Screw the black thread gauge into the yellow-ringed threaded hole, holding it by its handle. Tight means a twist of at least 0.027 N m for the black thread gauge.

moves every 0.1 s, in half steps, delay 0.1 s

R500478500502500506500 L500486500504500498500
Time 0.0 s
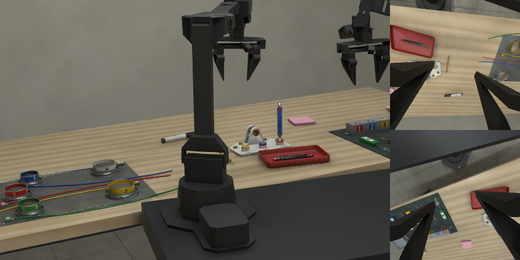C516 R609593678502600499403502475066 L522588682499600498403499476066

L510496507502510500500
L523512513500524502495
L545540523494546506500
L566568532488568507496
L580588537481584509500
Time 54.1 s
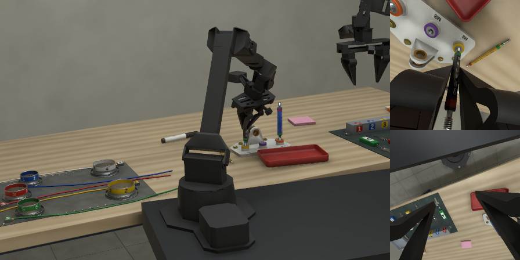C516 R608593678502600500403502475066 L528635721480593530422503438012

L503450518523614491500
L505448518523606491500
L505450516521598491500
L507458518519594491500
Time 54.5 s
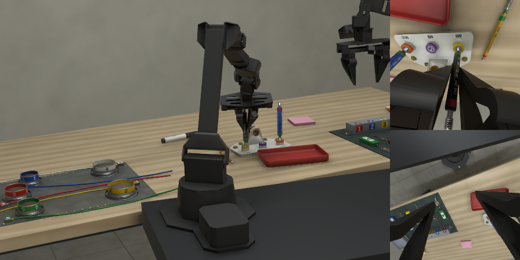C516 R608593678502600500403502475066 L528634722503592539401507491011

L509466519515592491500
L509468519515596491500
L509468517515602491500
L509466517517612489500
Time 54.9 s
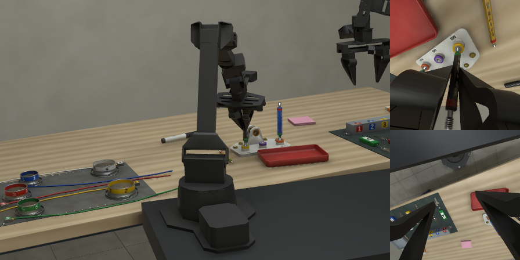C516 R608593678502600500403502475066 L530633722529590533416508553011

L509466515517614489500
L507468512515590491500
L505470512510558493519
L503474512508530495500
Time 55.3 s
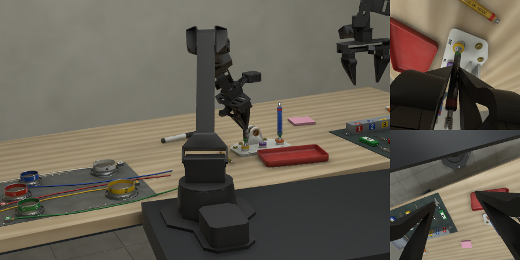C516 R608593678502600500403502475066 L531632722546587517453507588016

hold
hold
L499476514506494498500
L497470512504458500500
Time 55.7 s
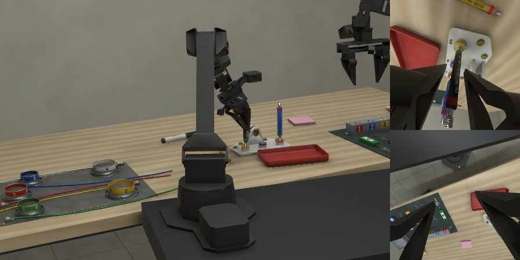C516 R608593678502600500403502475066 L531632722549586513461507592030

L497462512502416500500
L498460506500390502500
L504458504502384502500
L504466502502392502500
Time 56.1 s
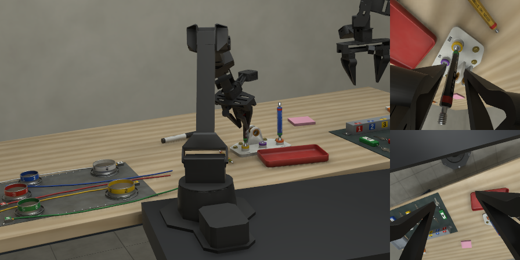C516 R608593678502600500403502475066 L530631723535588531419511558030

L498474502502398504500
L494486504500404506500
L494494506498408506500
L496494506496406506500
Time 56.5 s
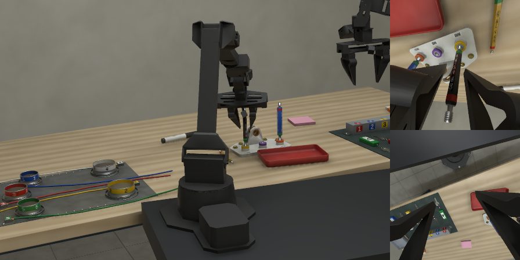C516 R608593678502600500403502475066 L529633722511591541401511502030

L496494504496400508500
L498488506496392508500
L502482504498390508471
L504478504500414506500
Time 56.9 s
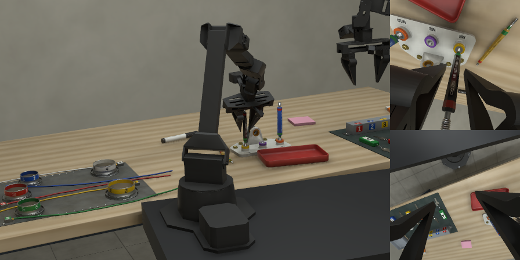C516 R608593678502600500403502475066 L528635721488593535413508451027

L504476506502444504500
L505476508502472502500
hold
hold
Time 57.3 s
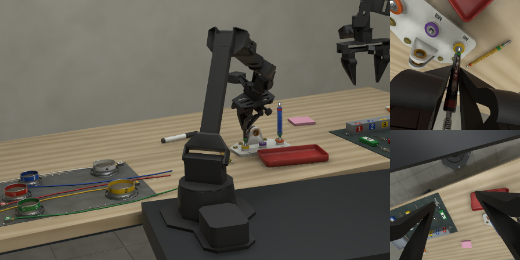C516 R608593678502600500403502475066 L527635721475593526434504425012

L503464512510540497500
L503454514516580495500
L503450514520608493500
L505448516523614491500
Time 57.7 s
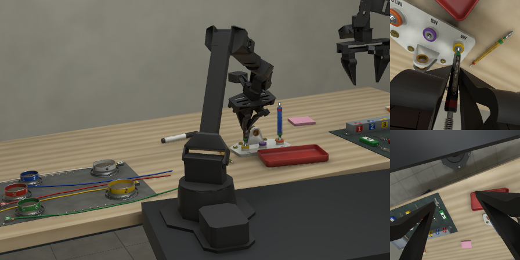C516 R608593678502600500403502475066 L528635721483593532417504445012

L507446514523606491500
L507448514521600491500
L509456517519594491500
L511466517515592491500
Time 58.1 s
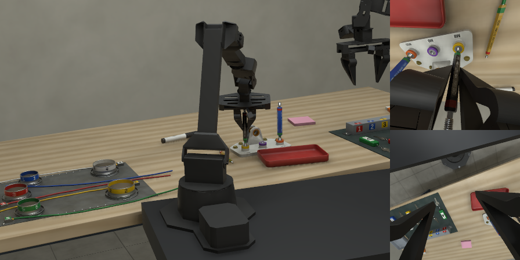C516 R608593678502600500403502475066 L529634722509591540400508505012

L511466517515596491500
L511466517515604491500
L511466515515614491500
L509464513515614491500
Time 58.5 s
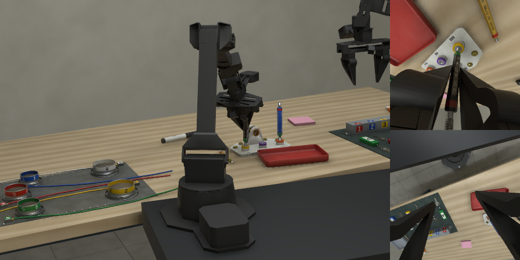C516 R608593678502600500403502475066 L530633722535589529426508566012

L507466512513590491500
L505468512510558493518
L503472512508530495500
hold
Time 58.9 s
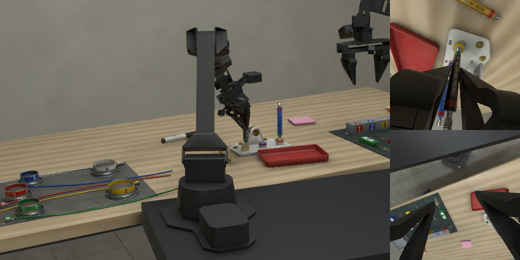C516 R608593678502600500403502475066 L531632722547587515458508590027

hold
L497476514506494498500
L497468514504458498500
L497462512502418500500
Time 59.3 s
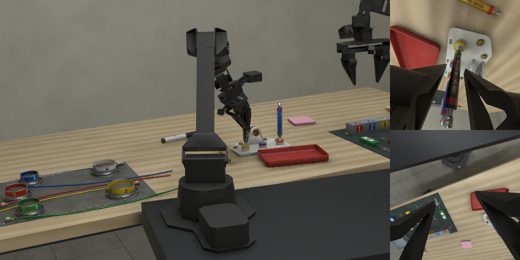C516 R608593678502600500403502475066 L531632723547587515456508590030

L498460506502390502500
L504458504502384502500
L504466502502390502500
L498474502502398502500
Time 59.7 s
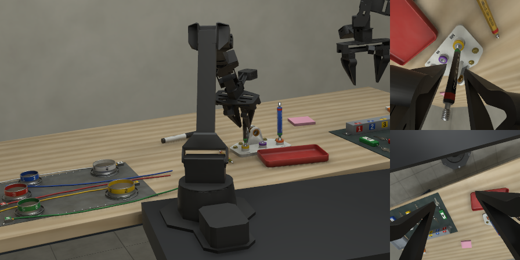C516 R608593678502600500403502475066 L530632723529589535411512544030

L494484504500404506500
L494494504498408508500
L496492504496406508500
L496492502496400508500
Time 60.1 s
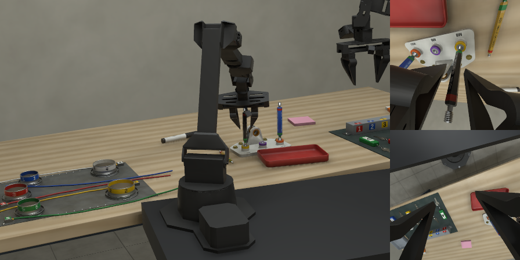C516 R608593678502600500403502475066 L529634722505592540401511488030

L498486506496392508500
L500482504498390508470
L502478506500412506500
L502478506502444504500
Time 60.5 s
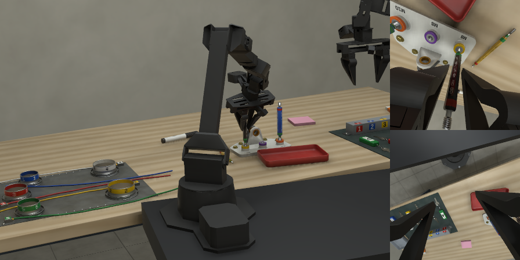C516 R608593678502600500403502475066 L528635721482593532422506438012

L503476508504472502500
hold
L503476510
hold
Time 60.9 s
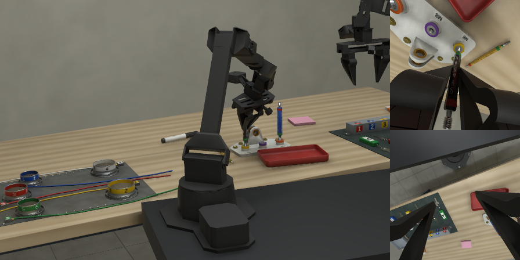C516 R608593678502600500403502475066 L528635721475593527434504425011

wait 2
L501466512510540497500
L501456514514580495500
L501452514518608493500
L503450516523612491500
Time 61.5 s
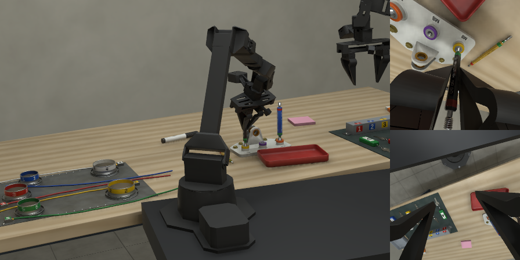C516 R608593678502600500403502475066 L528635721480593530421503438011

L505448516523606491500
L505448516521600491500
L507458516519594491500
L509466517517592491500
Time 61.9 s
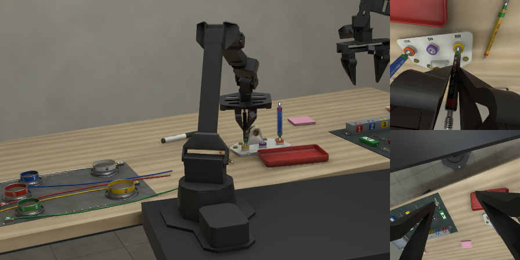C516 R608593678502600500403502475066 L528634722506592539400507498011

L509468517515596491500
L509468517515602491500
L509468517515612491500
L507468514515614491500
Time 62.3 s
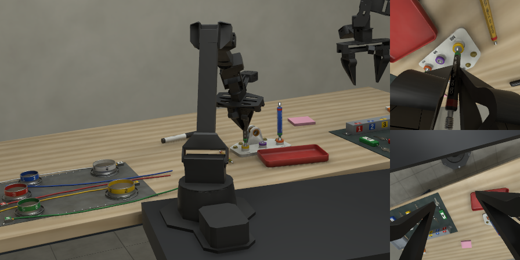C516 R608593678502600500403502475066 L530633722530590533416508553011

L505468512513590491500
L503470512510560493519
hold
L501474512508512497500
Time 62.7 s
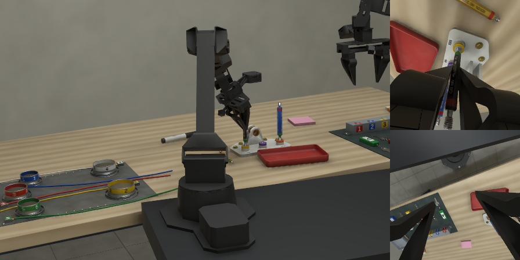C516 R608593678502600500403502475066 L531632722547587515458507591028

hold
L499478512506494498500
L499470512504458498500
L497464510502418500500
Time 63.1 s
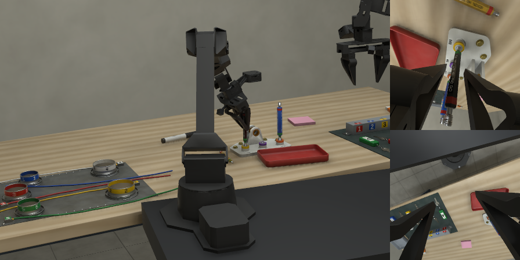C516 R608593678502600500403502475066 L531631722548587514461507592030

L498460504500390502500
L504458504502386502500
L504466502502392502500
L500474502502398502500
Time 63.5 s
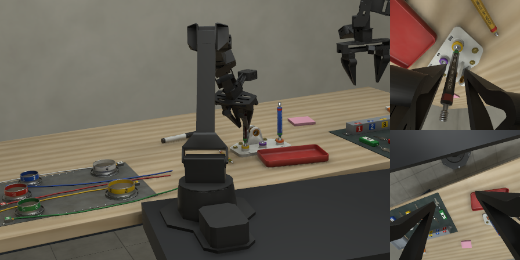C516 R608593678502600500403502475066 L530631723535588531419511558030

L496484504500404506500
L496492506498406506500
L498492504496406508500
L498492504496400508500
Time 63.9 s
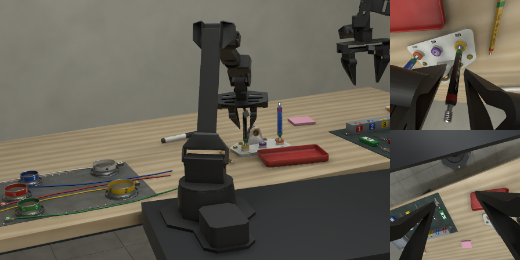C516 R608593678502600500403502475066 L529633722511591540401512502030

L498486506496392508500
L500480504496390508471
L500478506500414506500
L502478506502444506500
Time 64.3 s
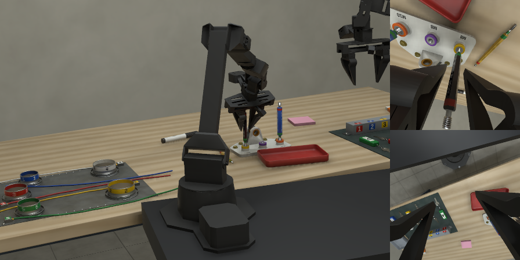C516 R608593678502600500403502475066 L528635721485593533418507444015

L503478508504472502500
L503476510
hold
hold
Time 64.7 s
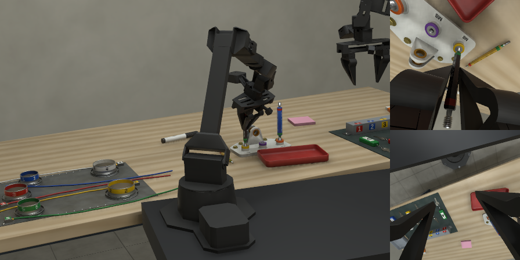C516 R608593678502600500403502475066 L528635721475593527434504425012

L501464512510538497500
L501454514514578495500
L501450516518608493500
L503450516523614491500
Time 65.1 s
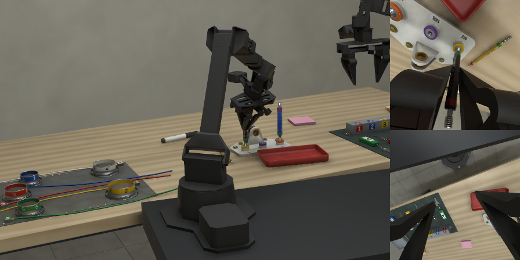C516 R608593678502600500403502475066 L528635721480593530422503438012

L505448516523608491500
L507450516523600491500
L509458517519594491500
L509466519517592491500
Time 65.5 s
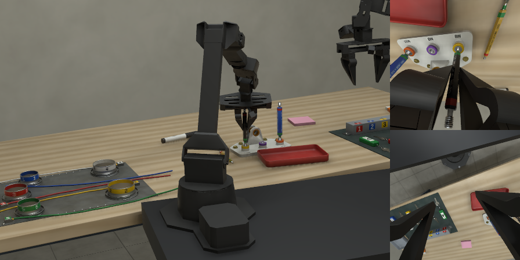C516 R608593678502600500403502475066 L529634722509592539400508505012

L511466519515596491500
L511466519515604491500
L511466517515612491500
L509464513517614489500
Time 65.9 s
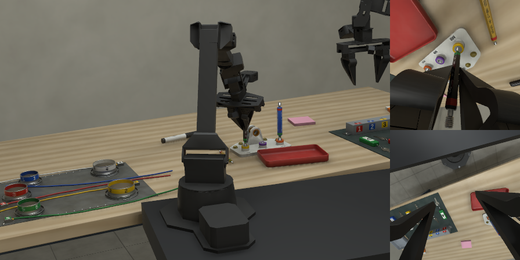C516 R608593678502600500403502475066 L530633722529590533416508553012

L507466512515590491500
L505470512511560491518
L503472512508530495500
hold
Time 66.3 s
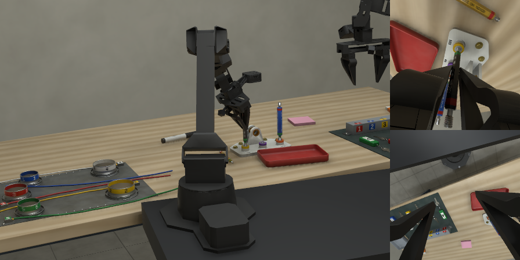C516 R608593678502600500403502475066 L531632722547587515458507591029

hold
L499476512506494498500
L499470512504458500500
L497464510502418500500
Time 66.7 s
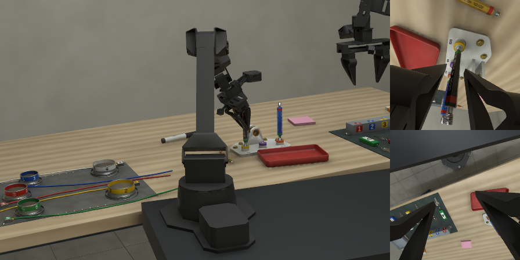C516 R608593678502600500403502475066 L531631723548587514460507591030

L498462506500390502500
L504460504502384502500
L502466502502390502500
L498474502502398504500
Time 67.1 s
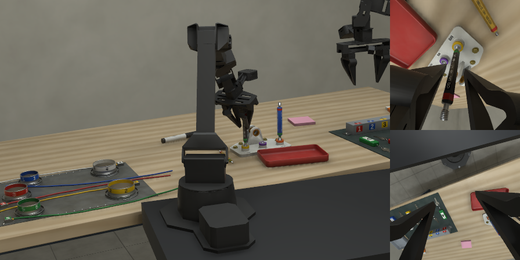C516 R608593678502600500403502475066 L530632723532589533415512551030

L494482504500406506500
L494492504498408506500
L496492504498406506500
L498490502496400508500
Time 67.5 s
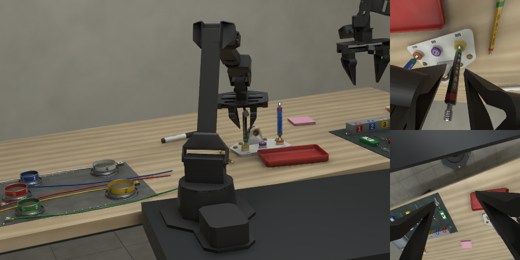C516 R608593678502600500403502475066 L529633722508591540401511495030

L500488504496392508500
L502482504496390508471
L502480506498412506500
L501478508500442506500
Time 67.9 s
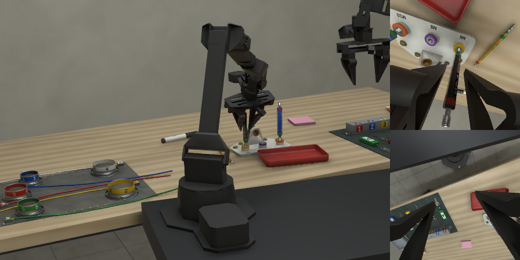C516 R608593678502600500403502475066 L528635721483593532422506438014

hold
hold
L501476512506496500500
hold
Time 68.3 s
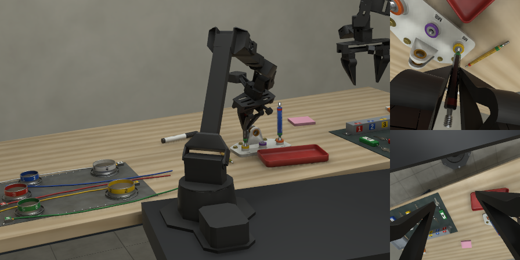C516 R608593678502600500403502475066 L528635720475593526434503425012

hold
hold
L499466514512540497500
L497456516516580495500
L499452516521608491500
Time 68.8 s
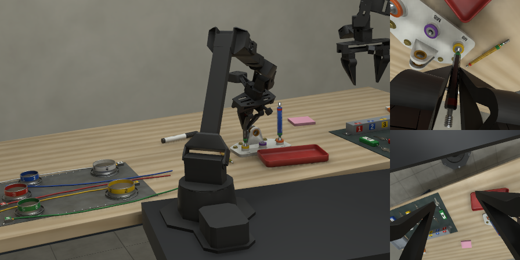C516 R608593678502600500403502475066 L528635721480593530422503438012

L501450518523612491500
L503450518523606491500
L505450518521600491500
L507458518519594491500
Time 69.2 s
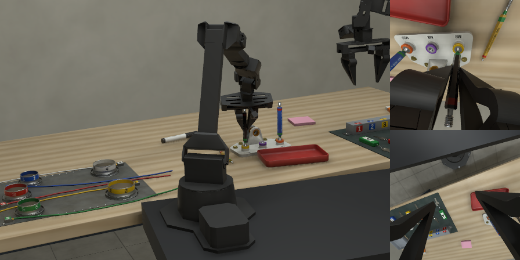C516 R608593678502600500403502475066 L528634722506592539400507498012

L509466521517592489500
L509468519517596489500
L511466519517602489500
L511466517517612491500
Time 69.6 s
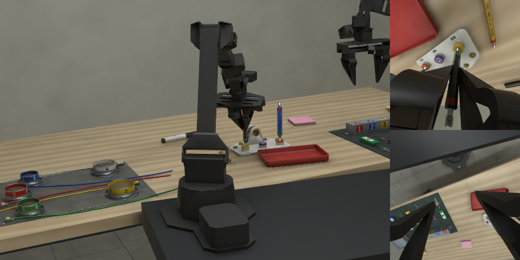C516 R608593678502600500403502475066 L530633722527590535412508547012

L511466515515614491500
L509468513513590491500
L507470512510560493518
hold
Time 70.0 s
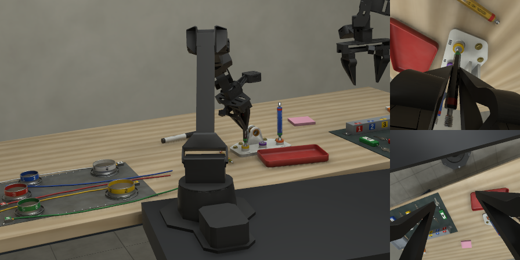C516 R608593678502600500403502475066 L531632722546587517453508588014

hold
hold
L499476514506494498500
L499470512504460500500
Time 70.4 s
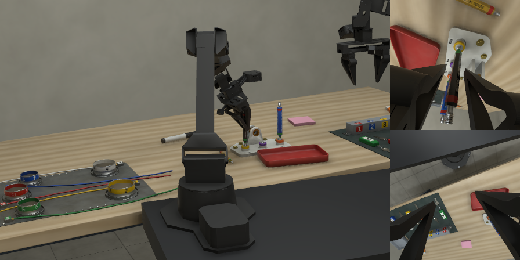C516 R608593678502600500403502475066 L531631722548587514461508592030

L499464512502418500500
L500462506500392502500
L504460504502384502500
L502466502502392502500
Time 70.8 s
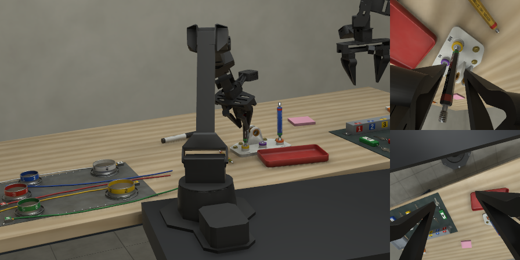C516 R608593678502600500403502475066 L530631723535588531420511558030

L498474502502398504500
L494484504500404506500
L496492506498406506500
L496492504498406508500
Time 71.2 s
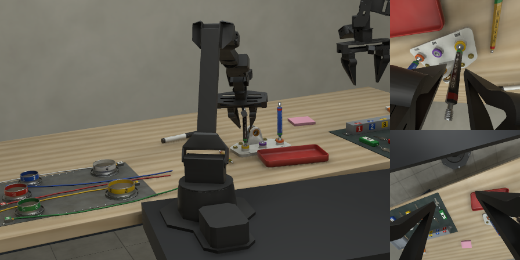C516 R608593678502600500403502475066 L529633723514591540401512509030

L496492504496400508500
L498486504496392508500
L500482504496390508471
L502478504500414506500
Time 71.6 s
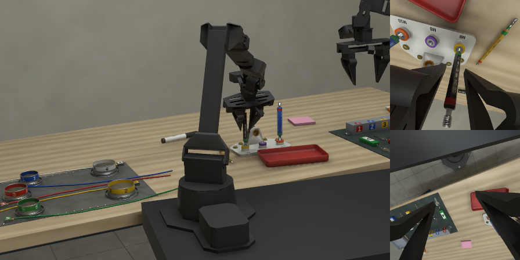C516 R608593678502600500403502475066 L528635721485593533418507444015

L502478506502444504500
L503478508504472502500
hold
hold
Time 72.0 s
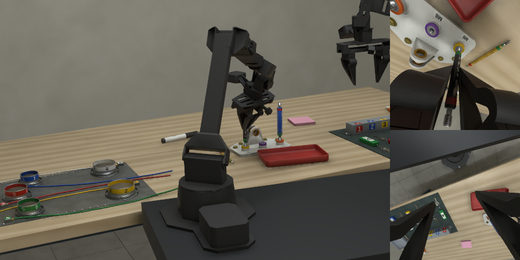C516 R608593678502600500403502475066 L528635721475593527434504425011

L501466512510540499500
L499456514514580495500
L501452516518610493500
L503450516521612491500
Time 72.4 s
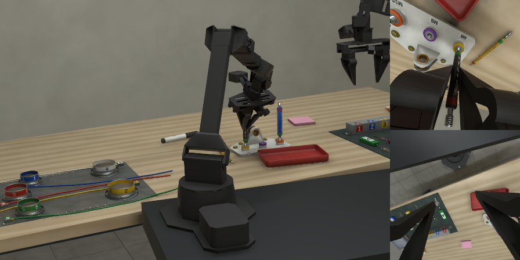C516 R608593678502600500403502475066 L528635721487593534412505453011

L505448516523606491500
L507450516523598491500
L507458516519594491500
L509468517517592491500
